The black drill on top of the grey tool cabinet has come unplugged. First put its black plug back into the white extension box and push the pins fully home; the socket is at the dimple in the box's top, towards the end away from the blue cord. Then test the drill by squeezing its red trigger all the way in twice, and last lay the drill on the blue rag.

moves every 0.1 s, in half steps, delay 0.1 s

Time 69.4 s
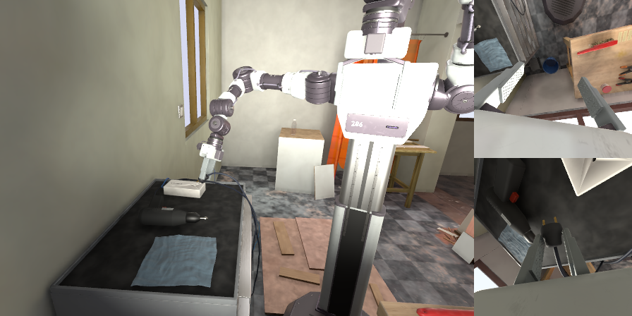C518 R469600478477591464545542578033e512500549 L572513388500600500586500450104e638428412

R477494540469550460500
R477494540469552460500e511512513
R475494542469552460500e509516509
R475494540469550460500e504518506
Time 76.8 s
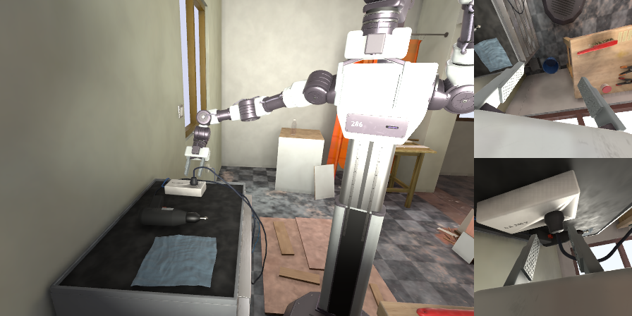C518 R453604506489570429599502486052e520532552 L572513388500600500586500450104e638428412

R503416456528474522500e500436522
R501434436534466528500e484438503
R501462426541460533500
R498484424543458535500
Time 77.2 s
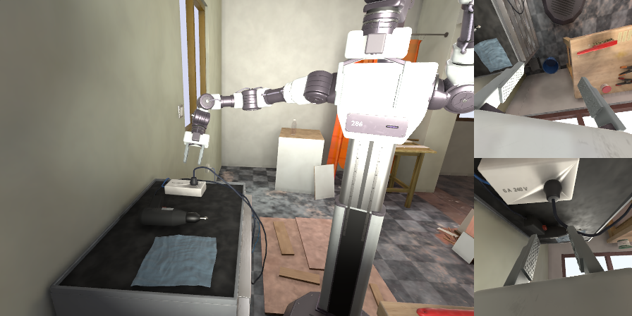C518 R453589497489581442598518507052e518521554 L572513388500600500586500450104e638428412

R497498426543456535500
R495504426543456535500
R495508426543456535500
R495508426543458537532
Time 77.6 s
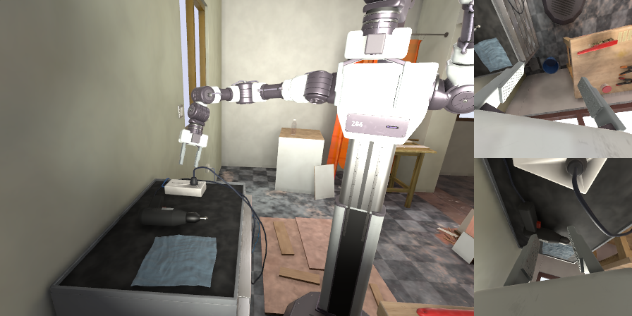C518 R452589484484591462586532539052e512515548 L572513388500600500586500450104e638428412

R495512426543458537500
R492518424543458537500
R490522423543458535500
R490524423543458535500
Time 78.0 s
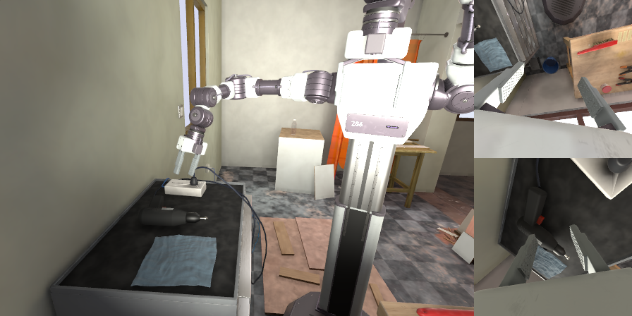C518 R450592469468593482561534571065e501508532 L572513388500600500586500450104e638428412

R490526423545458535500
R490528423543458537500
R490530424541458535500
R493528428539462533500
